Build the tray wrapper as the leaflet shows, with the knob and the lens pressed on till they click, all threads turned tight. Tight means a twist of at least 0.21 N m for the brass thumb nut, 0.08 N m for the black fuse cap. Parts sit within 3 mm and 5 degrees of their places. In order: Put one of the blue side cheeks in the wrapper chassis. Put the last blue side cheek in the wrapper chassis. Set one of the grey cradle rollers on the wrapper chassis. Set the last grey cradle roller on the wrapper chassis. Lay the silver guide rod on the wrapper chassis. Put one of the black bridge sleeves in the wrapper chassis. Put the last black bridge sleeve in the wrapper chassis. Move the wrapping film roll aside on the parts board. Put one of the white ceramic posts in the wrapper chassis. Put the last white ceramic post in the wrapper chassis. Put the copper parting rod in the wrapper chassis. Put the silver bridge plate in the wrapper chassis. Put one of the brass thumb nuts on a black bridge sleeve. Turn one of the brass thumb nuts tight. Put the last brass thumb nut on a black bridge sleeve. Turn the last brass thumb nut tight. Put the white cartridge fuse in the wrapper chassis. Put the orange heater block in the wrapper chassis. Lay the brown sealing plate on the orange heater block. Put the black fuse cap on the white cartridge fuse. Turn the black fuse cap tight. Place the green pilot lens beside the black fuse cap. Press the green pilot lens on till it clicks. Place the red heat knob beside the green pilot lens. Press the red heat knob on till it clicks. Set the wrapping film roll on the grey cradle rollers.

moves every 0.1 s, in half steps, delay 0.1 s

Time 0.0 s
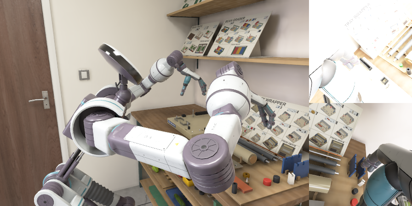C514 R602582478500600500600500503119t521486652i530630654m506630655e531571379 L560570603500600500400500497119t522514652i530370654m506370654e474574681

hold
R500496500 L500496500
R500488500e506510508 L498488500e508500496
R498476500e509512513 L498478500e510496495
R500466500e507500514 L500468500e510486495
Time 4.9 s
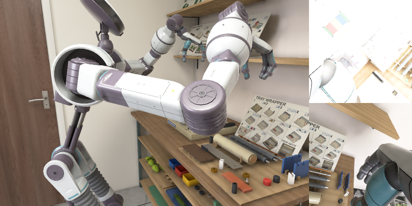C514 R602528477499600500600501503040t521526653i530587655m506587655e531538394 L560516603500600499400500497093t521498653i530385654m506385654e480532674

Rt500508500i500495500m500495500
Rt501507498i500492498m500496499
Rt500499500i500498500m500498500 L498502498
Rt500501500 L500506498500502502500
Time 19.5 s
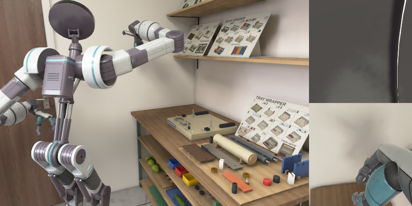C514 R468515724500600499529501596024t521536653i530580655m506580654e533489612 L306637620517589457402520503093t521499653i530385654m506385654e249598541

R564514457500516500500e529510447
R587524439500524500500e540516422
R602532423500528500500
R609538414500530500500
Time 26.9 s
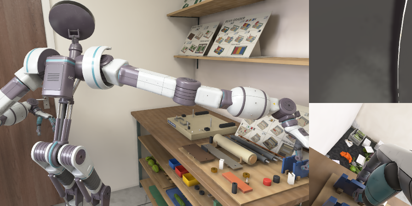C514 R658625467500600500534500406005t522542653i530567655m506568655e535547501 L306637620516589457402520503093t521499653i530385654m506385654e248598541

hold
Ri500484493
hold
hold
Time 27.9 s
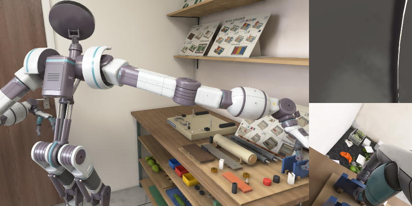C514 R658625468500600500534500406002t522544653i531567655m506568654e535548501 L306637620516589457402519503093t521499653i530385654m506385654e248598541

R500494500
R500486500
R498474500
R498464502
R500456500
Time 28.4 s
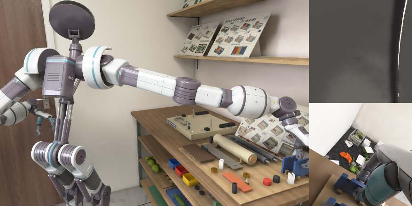C514 R658622468500600500534500406002t522544653i531567655m506568654e534546499 L307637620516589457402519503093t521499653i530385654m506385654e249598541

R500450500
R500448500
R498448500
R497450510
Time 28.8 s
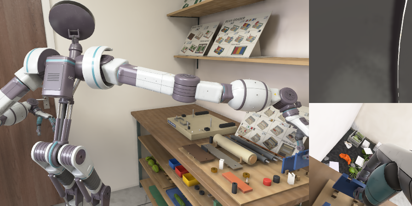C514 R658612468500600500534500406002t522545653i531567654m506568654e533542496 L306637620517589457402520503093t521499653i530385654m506385654e249598541

R493454522
R488464541
R481474563t503522492m500493497
R475482587502500500500e485506481
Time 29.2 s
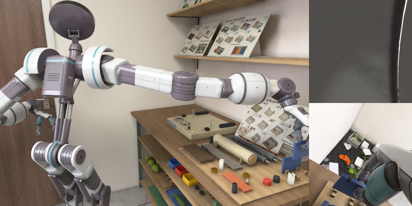C514 R656602472501600500535500406002t522545653i531567654m506568654e531539491 L306637620516589457402519503093t521499653i530385654m506385654e249598541

R470488605e487514487
R466492614
R466496616
R466494618502500500500
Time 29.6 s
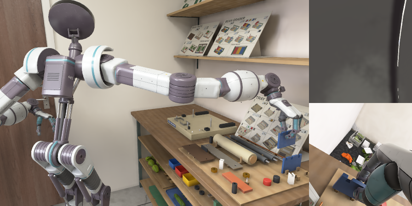C514 R650599493502600500535499406002t522545653i531567654m506568654e528541488 L306637620516589457402519503093t521499653i530385654m506385654e249598541

R466494618
R466494616e513502521
R466494616502500502500e517506527
R466494618
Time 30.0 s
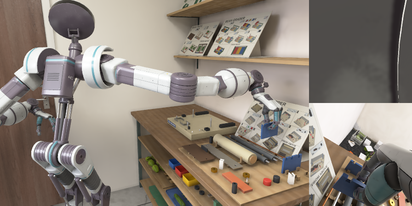C514 R643597519503600500535499406002t522545653i531567654m506568654e529541490 L306637620516589457402519503093t521499653i530385654m506385654e249598541

R466496618502500502500
R466496618502500500500
R466496618e528492546
R466494618
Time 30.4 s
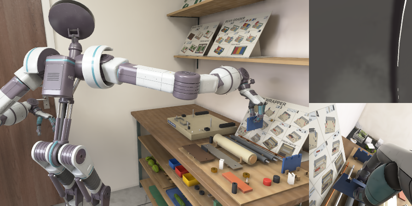C514 R635596544504600501534499406002t522545653i531567654m506568654e534539497 L306637620516589457402519503093t521499653i530385654m506385654e249598541

R466494618
R466496616502500500500
R466498618
R468496618e530470570
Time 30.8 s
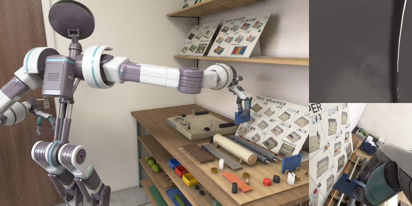C514 R628595569504600501534500406002t522545653i531567654m506568654e540535508 L306637620516589457402519503093t521499653i530385654m506385654e249598541

R466496616e530470576
R466496616502500500500
R466496616
R466498616t504522492i498483493
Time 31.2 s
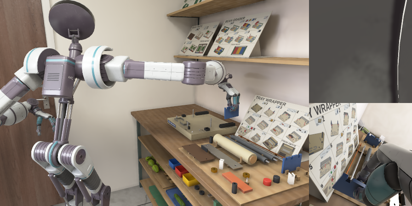C514 R620595594505600502534500406002t522545653i531567654m506568654e547528524 L306637620516589457402519503093t521499653i530385654m506385654e249598541

R466502614500500500500
R466506614e515462599
R466510614502500500500e509462601
R468512614e504470606
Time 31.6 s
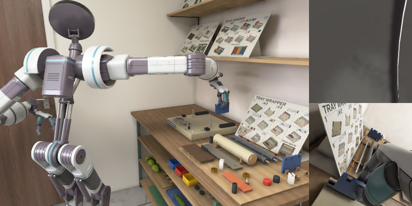C514 R613595619506600501534499406002t522545653i528567655m506568654e551520544 L306637620516589457402519503093t521499653i530385654m506385654e249598541

R466518612e498476608
R466518614502500498500
R466518614
R464522612
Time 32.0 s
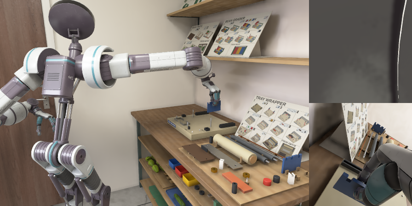C514 R606599644506600502534500406002t522545653i528567655m506568654e551514568 L306637620516589457402519503093t521499653i530385654m506385654e249598541

R466520612e476498613
R466520610
R468520604502500498500
R471522587
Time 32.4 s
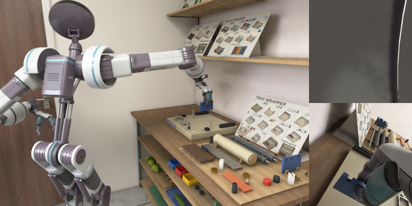C514 R599604669507600503534500406002t522545653i528567655m506568654e546515593 L306637620516589457402519503093t521499653i530385654m506385654e249598541

R478520567
R488514541
R493510520
R496506506
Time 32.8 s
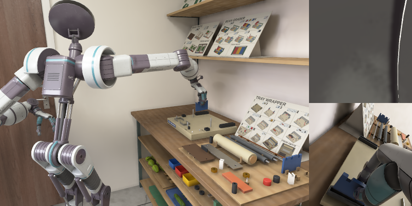C514 R594608684507600503534500406002t522545653i528567655m506568654e540519609 L306637621516589457402519503093t521499653i530385654m506385654e249598541

hold
R500498500500500498500
hold
hold
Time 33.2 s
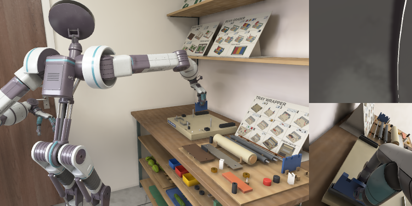C514 R593609685508600503534500406002t522545653i528567655m506568654e539519610 L306637620516589457402519503093t521499653i530385654m506385654e249598541

hold
R504502498500498498500
R506504498498498498500
R506504498496500496500
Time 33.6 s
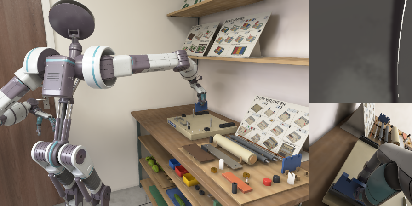C514 R594609685509600503534500406002t522545653i528567655m506568654e539519609 L306637620517589457402520503093t521499653i530385654m506385654e249598541

R504504500496500496500e493496510
R502508500
R500508500
R500510498
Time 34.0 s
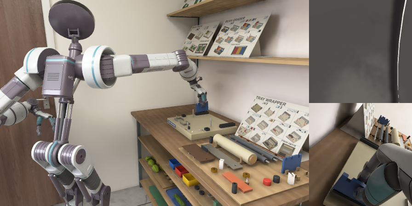C514 R595610685511599501534497406002t522545653i528567655m506568654e539519611 L306637620516589457402519503093t521499653i530385654m506385654e249598541

R500508500
R496506500t503521493
R492504498
R494506498
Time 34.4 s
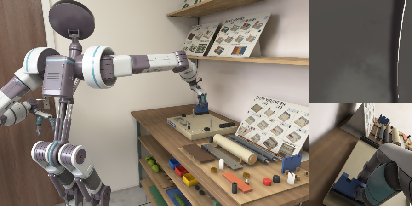C514 R594612684511599501535497406002t522545653i528567655m506568654e538520612 L306637620516589457402519503093t521499653i530385654m506385654e249598541

R500508500500500504500
R504510502498500506500
R506510502498500508500
R506510502498500508500
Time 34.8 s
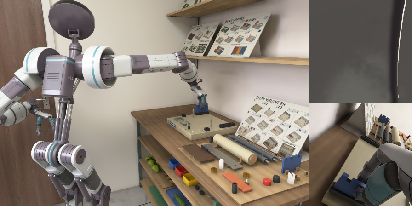C514 R594614684508600500535497406002t521545653i528567655m506568654e538522612 L306637620516589457402519503093t521499653i530385654m506385654e249598541

R506508502498500508500
R504510502498500506500
R502508500
R502506500
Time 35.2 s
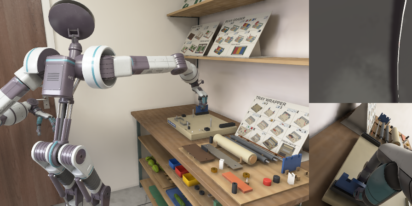C514 R595616685503600498535497406002t521545653i528567655m506568654e536524616 L306637620516589457402519503093t521499653i530385654m506385654e249598541

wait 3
Rt503517494i501486494m500495497
Rt501507498i500495498m500498499
Rt500499500i499500500m500501500
Ri499501500
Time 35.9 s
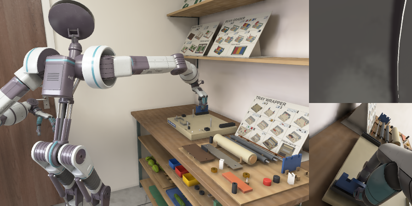C514 R595617685503600498535497406003t522544653i529568655m506568654e536525616 L306637620517589457402520503093t521499653i530385654m506385654e249598541

Rt500499500m500501500
Ri500501500m500501500
Rt500498500i500502500m500503500
Rt500496500i500504500m500504500
hold
Rt500498500i500504500m500503500
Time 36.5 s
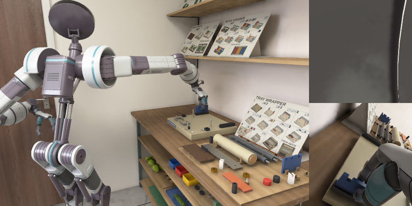C514 R595617685503600498535497406010t521541653i528571655m506572654e536525616 L306637620517589457402520503093t521499653i530385654m506385654e249598541

Rt500501500i501503500
R500494500t500502500
R500488500m500501500
R500476500
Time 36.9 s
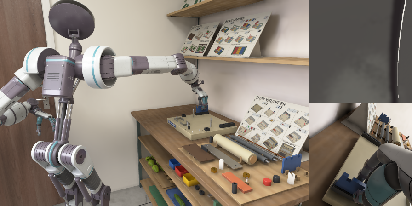C514 R595616685503600498535497406015t521540653i529575655m506575654e536525616 L306637620516589457402519503093t521499653i530385654m506385654e249598541

R498466500
R500460494
R503458484t500498500i501502499m500502500e511470479
R510462466t500495500i501505499m500505500
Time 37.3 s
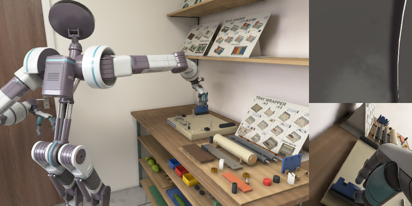C514 R595610684503600498535497406014t521541653i529575655m506575654e537521614 L306637620517589457402520503093t521499653i530385654m506385654e249598541

R517472445i500505500
R524486417
R531492400e537486400
R534498388e534488392
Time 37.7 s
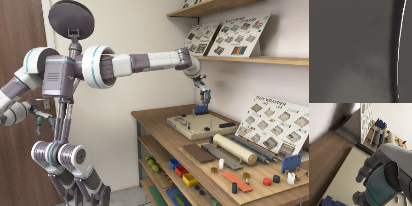C514 R598603673503600498535497406024t521536653i530580654m506580654e543516601 L306637620517589457402520503093t521499653i530385654m506385654e249598541

R534500386500500502500e528496387
R534500386e524504391
R534500386e518506393
R534502384e512510390
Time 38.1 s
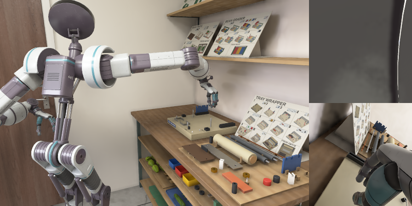C514 R606603648503600499535498406024t521536653i530580655m506580654e550515576 L306637620517589457402520503093t521499653i530385654m506385654e249598541

R534500386e506514390
R532502384e502522394
R532502386e496530396
R534504384
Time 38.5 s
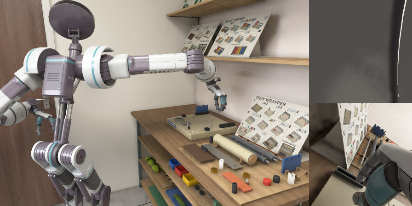C514 R613603623502600499535498406024t521536653i530580655m506580654e551518552 L306637620517589457402520503093t521499653i530385654m506385654e249598541

R534504384
R534502386
R534502386502500500500
R532504384
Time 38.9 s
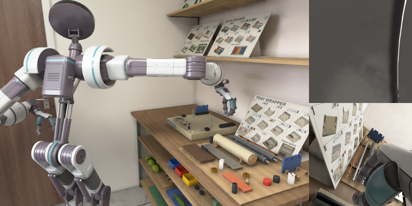C514 R620604598502600499535498406024t521536653i530580655m506580654e549525531 L306637620517589457402520503093t521499653i530385654m506385654e249598541

R532504386500502500500
R532506386e472528428
R532506386e472530432
R532506384500500500500e471524436
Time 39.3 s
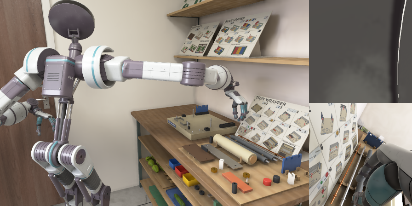C514 R627605573501600500534499406024t521536653i530580655m506580654e543531514 L306637620517589457402520503093t521499653i530385654m506385654e249598541

R534506384e471518442
R534508384e473518448
R532508386
R530508385
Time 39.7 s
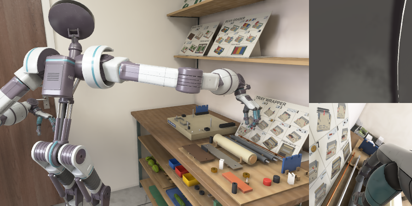C514 R635606547500600500534500406024t521536653i530580655m506580654e537535501 L306637620517589457402520503093t521499653i530385654m506385654e249598541

R532506386
R532508386e480512469
R532508386500500500500e481512473
R532510386e485506479
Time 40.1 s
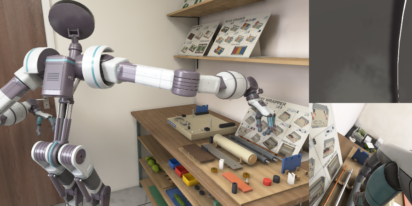C514 R642608522500600500534500406024t521536653i530580655m506580654e532537492 L306637620517589457402520503093t521499653i530385654m506385654e249598541

R532508386e489502483
R532508390e493502490
R532510394e498504498
R527512411
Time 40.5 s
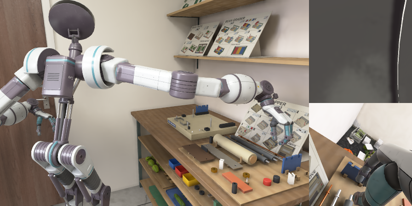C514 R648610497499600501534501406024t521536653i530580655m506580654e530538489 L306637620517589457402520503093t521499653i530385654m506385654e249598541

R520514433
R514514459
R509510478
R504504494
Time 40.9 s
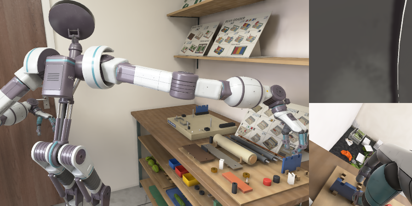C514 R652613482499600501534501406024t521536653i530580655m506580654e530539490 L306637620517589457402520503093t521499653i530385654m506385654e249598541

hold
hold
hold
R500508500
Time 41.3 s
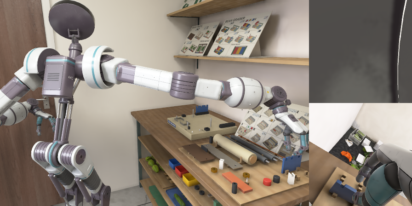C514 R653613480500600500534500406024t521536653i530580655m506580654e530539491 L306637620517589457402520503093t521499653i530385654m506385654e249598541

R500516500
R500524500
R500530500
R500534500
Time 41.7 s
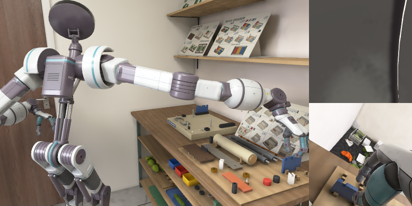C514 R653617480500600500534500406024t521536653i530580655m506580654e531540491 L306637620516589457402520503093t521499653i530385654m506385654e249598541

R500534500
R500528500
R500518500
R500508500
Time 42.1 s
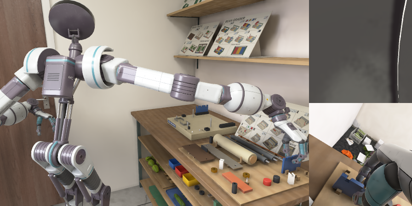C514 R653624480500600500534500406024t521536653i530580655m506580654e532542493 L306637620516589457402519503093t521499653i530385654m506385654e249598541

hold
hold
R500500502t500502500i500498500m500499500
Rt500505500i500495500m500496500
Ri500495500
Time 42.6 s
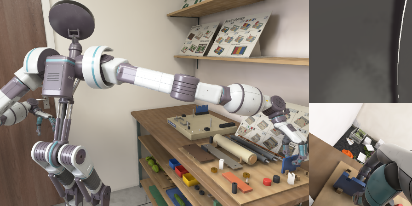C514 R653625480500600500534500406024t521536653i530580655m506580654e532542493 L306637620516589457402520503093t521499653i530385654m506385654e249598541

Rt500504500i500495500m500496500
Rt500503500i500494500m500495500
Rt500503500i500495500
Rt500503500i500494500m500495500
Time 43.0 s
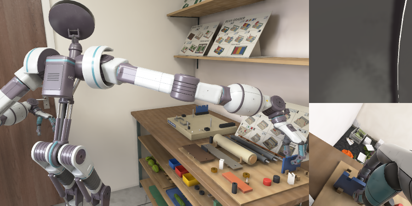C514 R653625480500600500534500406013t521541653i529574655m506575654e532542493 L306637620516589457402519503093t521499653i530385654m506385654e249598541

Rt500504500i500494500m500495500
Ri500496500m500495500
Rt500499500i500500499m500495500
Rt501505498i500495498m500499499
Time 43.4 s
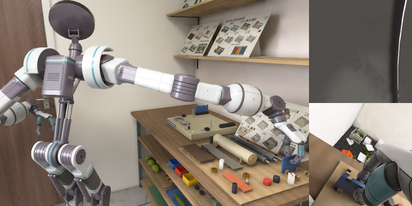C514 R653625480500600500534500406005t521543653i530569656m506569655e532542493 L306637620517589457402520503093t521499653i530385654m506385654e249598541

Rt502515495i500489496m500497498
Rt502523492i500484494m500495496
Rt502524492i499484494m501494497
R500500500
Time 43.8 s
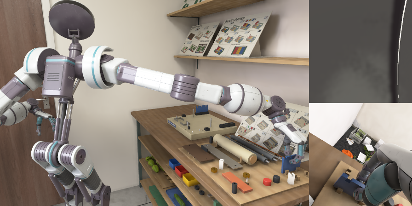C514 R653625480500600500534500406003t522544653i530567655m506568654e532542493 L306637620516589457402519503093t521499653i530385654m506385654e249598541

hold
Ri500483493m500493497
Ri500483493
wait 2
R500494500
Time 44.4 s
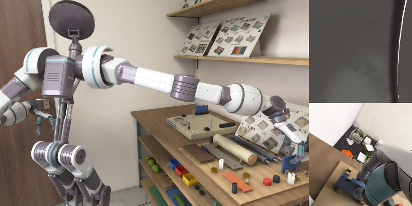C514 R653625480500600500534500406002t522545653i530568655m506569654e532542493 L306637620517589457402520503093t521499653i530385654m506385654e249598541

R500488500
R500476500
R500464502
R498456506
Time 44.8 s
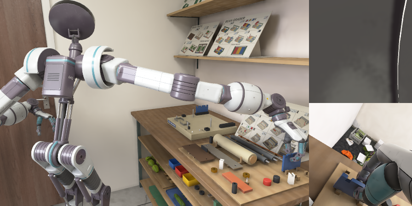C514 R653621480500600500534500406002t522545653i530568655m506569654e531541493 L307637620516589457402519503093t521499653i530385654m506385654e249598541

R495454514
R490460532e493496488
R485468555
R480476581
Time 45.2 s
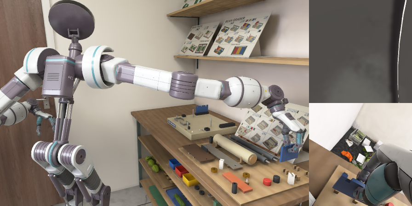C514 R652612485501600500534500406002t521545653i530567655m506569654e530539490 L306637620517589457402520503093t521499653i530385654m506385654e249598541

R477482601500500500500
R474486611502500498500
R472488615
R470490617502502500500e513502521
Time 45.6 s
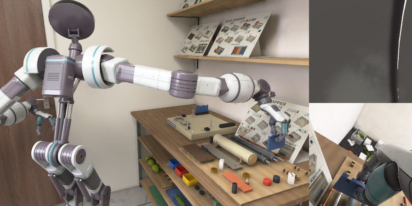C514 R647608507502600501534500406002t521545653i530567655m506569654e529537489 L306637620516589457402519503093t521499653i530385654m506385654e249598541

R470490619e517504527
R472492619502500500500
R472492619
R472494619500500500500
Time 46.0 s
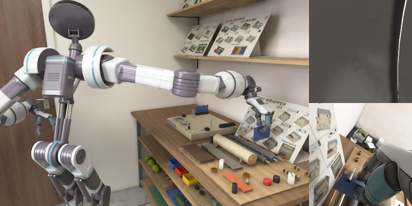C514 R640606532504600501534500406002t521545653i530567655m506569654e532537493 L306637620516589457402519503093t521499653i530385654m506385654e249598541

R472494619502500500500e527490548
R472496619502500500500e527494552
R472496619502500500500
R472498619
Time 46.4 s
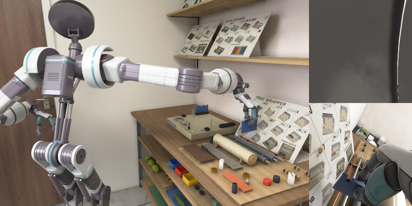C514 R634605558505600502534500406002t521545653i530567655m506569654e538535503 L306637620516589457402519503093t521499653i530385654m506385654e249598541

R470498617500500498500
R472498617
R472500617502500500500
R472504615502500500500
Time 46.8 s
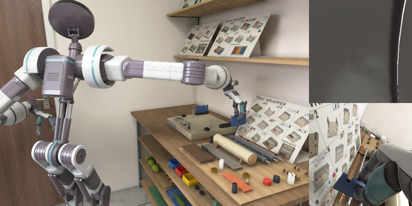C514 R628604583507600502534499406002t521545653i530567655m506569654e545529518 L306637620516589457402519503093t521499653i530385654m506385654e249597541

R472508609
R477510591502500500500
R482512571
R488512543
